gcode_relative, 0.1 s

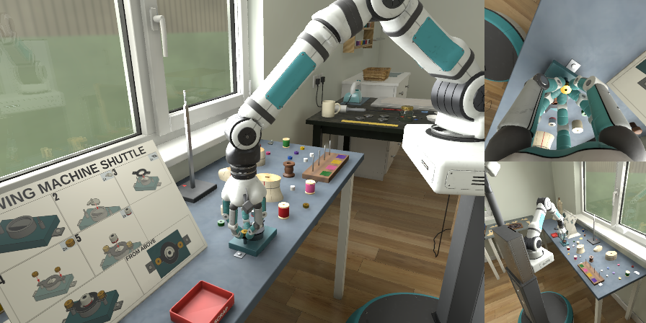R 583 255 53, 1 0 -100, 79 -62 1, 11, tips 0 -14 146, 15 2 146, 4 13 146, -12 5 145, -12 -6 146. Base. Camera 432 965 506, 20 -92 -35, -98 -20 -3

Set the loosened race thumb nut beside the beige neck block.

G91 G1 X0.0 Y0.0 Z0.0 A0.0 B0.0 C11.2 S0.0
